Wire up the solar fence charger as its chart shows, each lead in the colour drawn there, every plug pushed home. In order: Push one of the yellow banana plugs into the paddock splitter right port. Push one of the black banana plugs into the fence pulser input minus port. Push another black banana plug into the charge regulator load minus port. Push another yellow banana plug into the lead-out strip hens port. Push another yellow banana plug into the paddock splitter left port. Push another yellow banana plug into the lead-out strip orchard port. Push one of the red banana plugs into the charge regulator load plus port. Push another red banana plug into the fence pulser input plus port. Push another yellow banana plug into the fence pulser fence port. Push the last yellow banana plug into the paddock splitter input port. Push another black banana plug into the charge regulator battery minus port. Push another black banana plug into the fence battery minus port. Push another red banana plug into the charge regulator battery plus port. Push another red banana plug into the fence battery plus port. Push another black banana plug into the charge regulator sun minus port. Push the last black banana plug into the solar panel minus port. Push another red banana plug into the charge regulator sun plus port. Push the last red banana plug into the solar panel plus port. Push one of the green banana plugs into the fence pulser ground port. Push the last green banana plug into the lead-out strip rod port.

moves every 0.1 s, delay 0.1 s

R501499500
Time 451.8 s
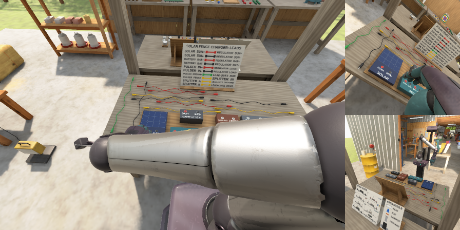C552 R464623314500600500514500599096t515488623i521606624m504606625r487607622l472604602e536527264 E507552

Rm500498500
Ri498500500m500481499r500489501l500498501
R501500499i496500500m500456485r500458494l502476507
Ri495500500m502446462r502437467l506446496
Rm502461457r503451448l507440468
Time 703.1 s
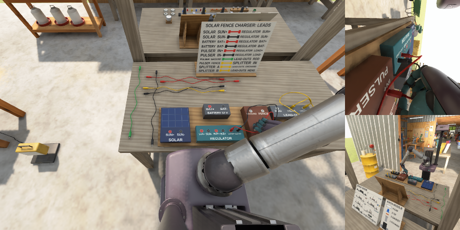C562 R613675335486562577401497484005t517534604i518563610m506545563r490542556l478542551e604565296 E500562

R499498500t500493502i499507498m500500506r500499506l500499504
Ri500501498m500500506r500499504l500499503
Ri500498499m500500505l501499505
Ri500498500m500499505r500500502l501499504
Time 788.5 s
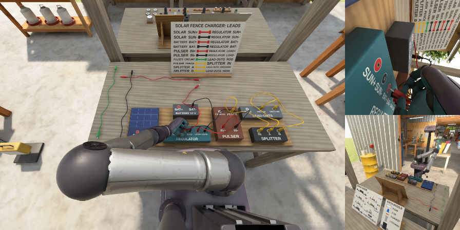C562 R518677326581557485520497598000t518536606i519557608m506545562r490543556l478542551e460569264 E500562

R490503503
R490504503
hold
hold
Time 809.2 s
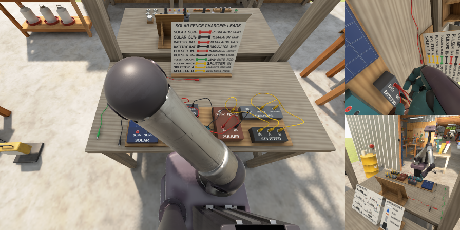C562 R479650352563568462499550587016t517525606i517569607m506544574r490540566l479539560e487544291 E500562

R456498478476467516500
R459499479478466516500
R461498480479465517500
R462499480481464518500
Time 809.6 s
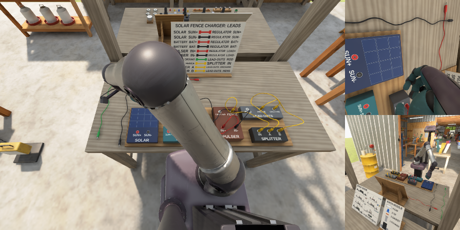C562 R464650345564570469458566562016t517525606i517569607m506544574r490540566l479539560e493541295 E500562

R463498480483464519500
R464498480485464519500
R464499479487463520500
R464500479489463521500e511502517
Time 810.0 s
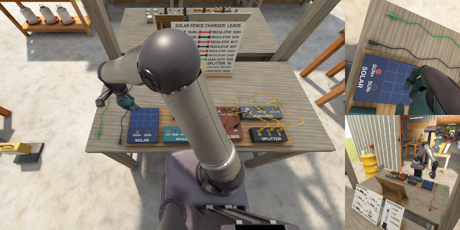C562 R451650339559579482425561523016t517525606i517569607m506544574r490540566l479539560e499540301 E500562

R464501479491463522500
R463503478492463523500
R461506477494463523500
R459511476495463524500
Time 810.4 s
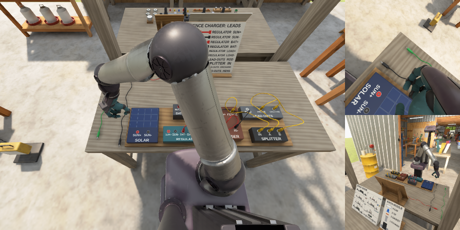C562 R437651333541591497410540481016t517525606i517569607m506544574r490540566l479539560e502542307 E500562

R456519475496464524500
R456532476495466524500
R460548479495469522500
R471559484495475518500
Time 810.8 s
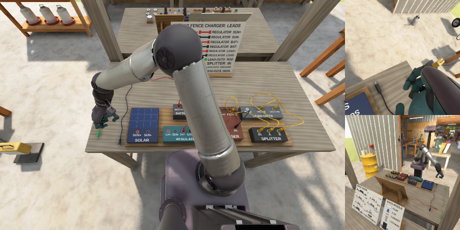C562 R421661326515599504419515443016t517525606i517569607m506544574r490540566l479539560e501553321 E500562

R484563491495482514500
R494556495495488509500
R500543498497493506500
R501526498
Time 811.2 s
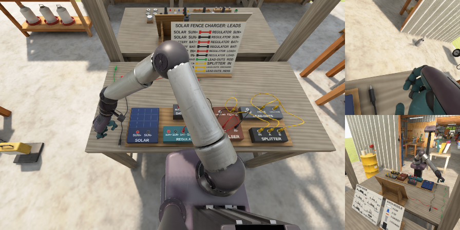C562 R416680323502600500429502429016t517525606i517569607m506544574r490540566l479539560e498570334 E500562

R501513499499499502500
hold
R501501499
hold
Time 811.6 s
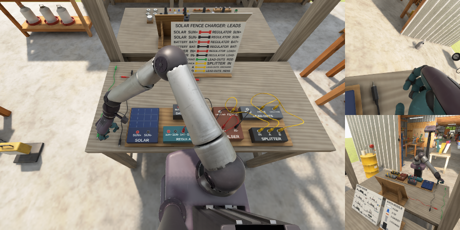C562 R416684323500600500430500429016t517525606i517569607m506544574r490540566l479539560e498574336 E500562

hold
R505502496
R509506492
R516514486501499500500
R520521482501498500500
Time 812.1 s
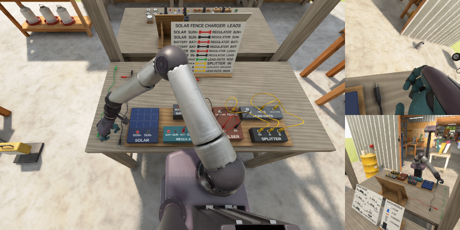C562 R418686321500600500430500428016t517525606i517569607m506544574r490540566l479539560e499574336 E500562

R518529483e499513506
R513532488e496518507
R508527493e495518506
R504519496e496514504
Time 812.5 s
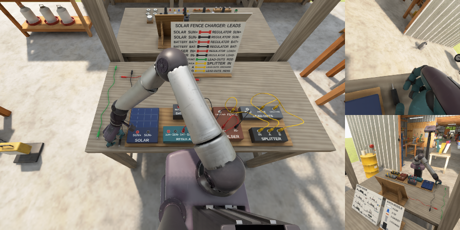C562 R423696317500600500431500427016t517525606i517569607m506544574r490540566l479539560e498579339 E500562

R502510498e497508502
Re498505501
hold
hold
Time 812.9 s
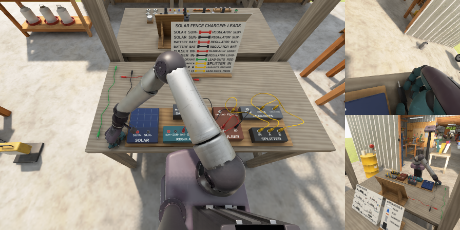C562 R423698316500600500431500427016t516525606i517568607m506544574r490540566l479539560e498580339 E500562

hold
R502499499
R502497499i499500501
R501497499
R499497498t502499500
R499500498
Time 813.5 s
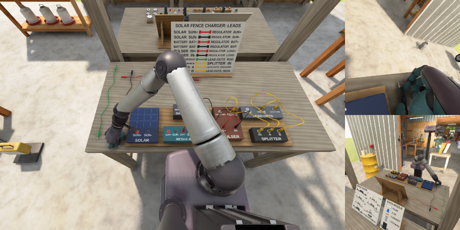C562 R423698316500600500431500427016t517526606i517569608m506544574r490540566l479539560e498580339 E500562

R499502498
hold
Rt500500501
R501501500i500501500
hold
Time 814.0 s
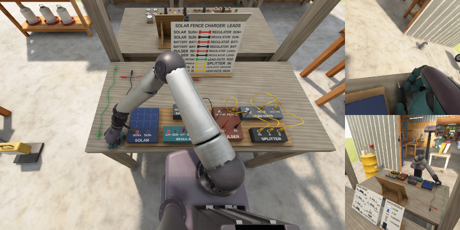C562 R422698316500600500431500427016t518525607i517568607m506544574r490540566l479539560e497581339 E500562

Rt499500500
Rt499500500
Rt499505500i500496501
hold
Ri500496501
Ri500495501
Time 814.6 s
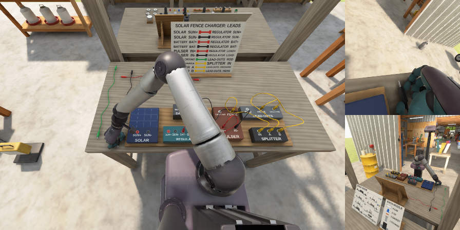C562 R422698316500600500431500427011t517529607i517566607m506543574r490540566l479539560e497581339 E500562

Rt500497500
R502501500t501501499i501497499
Rt501512494i502489494m500500498r500500497l500500498
Rt502523488i504480487m500500497l501500497
